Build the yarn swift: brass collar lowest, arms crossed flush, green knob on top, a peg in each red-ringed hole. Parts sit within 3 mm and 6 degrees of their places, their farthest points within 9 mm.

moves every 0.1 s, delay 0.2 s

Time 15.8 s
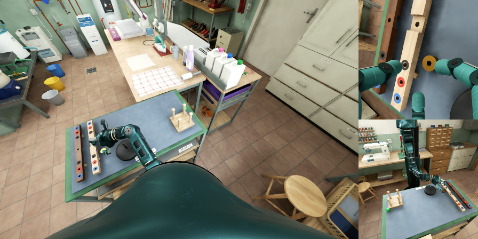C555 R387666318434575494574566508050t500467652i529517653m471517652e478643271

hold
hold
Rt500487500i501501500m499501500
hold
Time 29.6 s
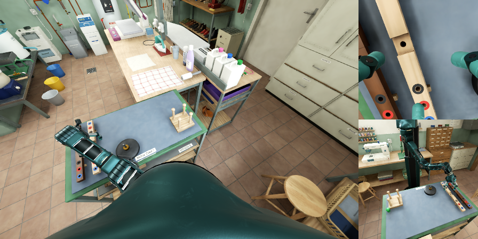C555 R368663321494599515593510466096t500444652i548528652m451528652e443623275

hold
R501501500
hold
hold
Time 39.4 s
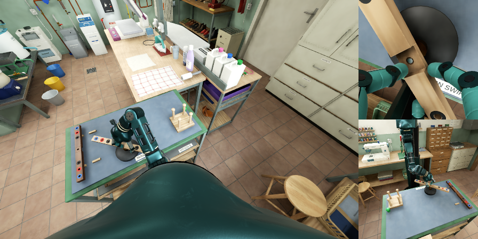C555 R425660319485598487594518528047t500476652i520511655m458524653e478639281

hold
R500500500499500500500
R500500500498500500500
R500500501498500501500
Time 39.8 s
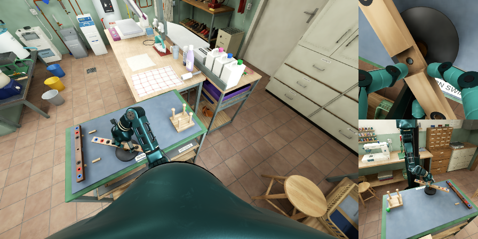C555 R425660319483598485594520527047t500476652i519511655m458524653e478639281

R500500501498500501500
hold
R500500500499500501500
R500500500498500501500
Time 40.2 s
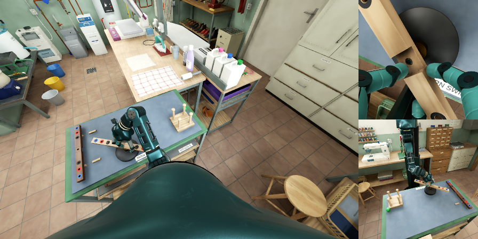C555 R425659319482597483594522526046t500476652i518511654m458524653e478639282

hold
R500500499499500500500
hold
R501501498
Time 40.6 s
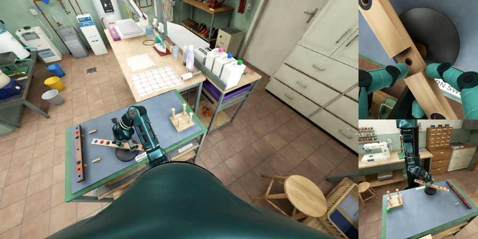C555 R425660319482596481594523526046t500476652i518510654m458524653e478638283

hold
R501501500
hold
R500501500
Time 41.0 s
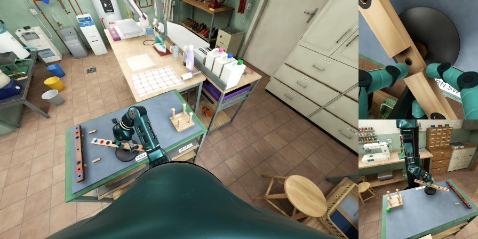C555 R425660319482596481594523526046t500476652i518510654m458524653e479639282

R499502500i495497498m502499500
R499504500i493496497m503498499
R500505500i492495497m504498499
R500507499
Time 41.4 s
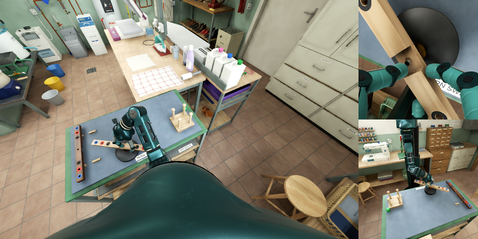C555 R425661319482596481594523526044t500476652i517510654m459524653e479639282

R500508499t500499501
R500510499i493496497m502499500
R500512500
R499511501
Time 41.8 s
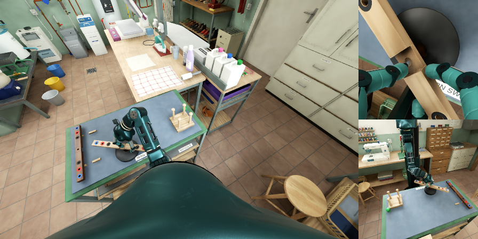C555 R425662319481596481594524526044t500476652i517510654m460523653e479639282

R499510502
R499509502
R500507502
R500505501
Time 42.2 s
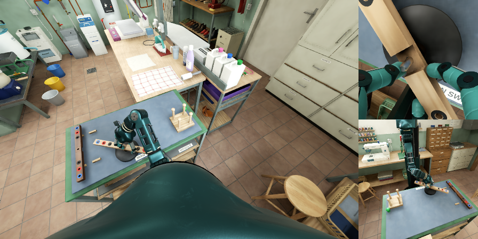C555 R425666319481596481594523526047t500473654i518511654m460523653e480640280

hold
hold
hold
Rt500502500i494496498
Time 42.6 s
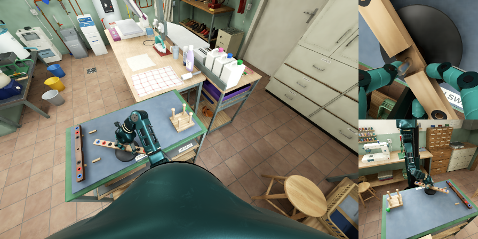C555 R425667319481596481594523526047t500472654i518511654m460523653e480640280

Rt500501500i498499499m501500500
Rt500499500i501500500m499500500
Ri501501500m499501500
Rt500498500i501501500m498501500
Rt500498500i502501500m497502500
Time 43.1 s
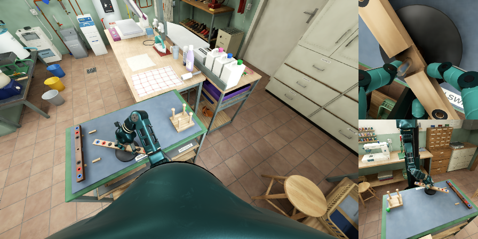C555 R425668319482596481594523526050t500470654i520511654m459524653e480640280

Rt500493499i506503499m495503500
Rt500486498i513508499m491505500
Rt500482497i519511498m487507499
Rt500487499i518510499m489506500
Rt500489500m494504499
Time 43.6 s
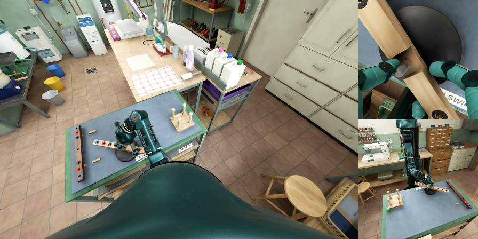C555 R425668319482596481594523526067t500461653i527516654m453527653e480640280

hold
Rt500499500i502501500m501500500
Rt500502500m502499500
Rm503498500
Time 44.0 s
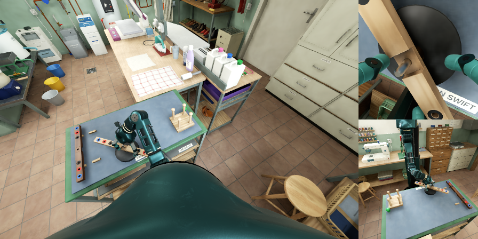C555 R425668319482596481594523526092t500449652i542524653m445532652e480640280

Rm504498500
Rm504497500
Rm504498500
Rm504498500
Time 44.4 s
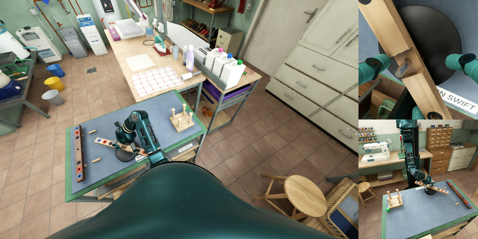C555 R425668319482596481594523526088t500451652i542524653m448530652e480640280

Rm507496500
Rm504497500
Rm504497500
Rt500501500i499499500m501499500
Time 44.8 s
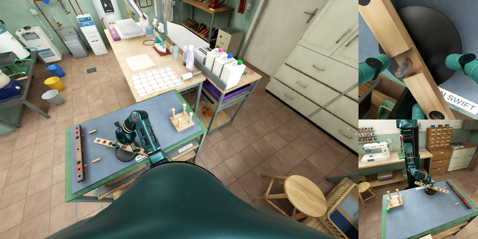C555 R425668319482596481594523526084t500451652i542524653m453527652e480640280

Rt500510499i487493498m512493499
Rt500518497i478488495m521488496
R500499499t500515497i482489495m518489496
R500498499t500512498i489494498m512493498
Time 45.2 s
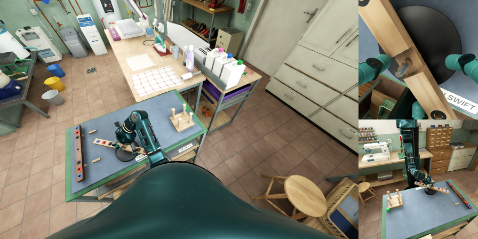C555 R425668319482596480594523526065t500458652i532519651m463521652e480640280

R499493500t500507500i497498501m504497500
R499488499t500490503i515509504m490506503
R495477498t500483503i524514503m482510503
R489471497501499500500t500483502i521512502m485509502
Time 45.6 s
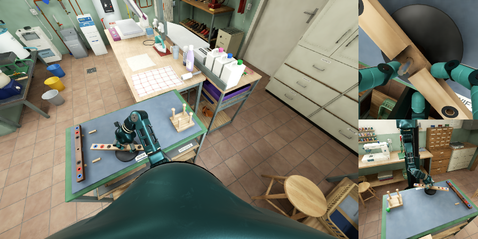C555 R425665318482596481594523526046t500468651i525514651m472516650e479640280

R472476494504498499500t500491500i509505500m492505500
R456486491506497498500i500500499m498501500
R446495489508497498500
R443499489509496498500i498499500
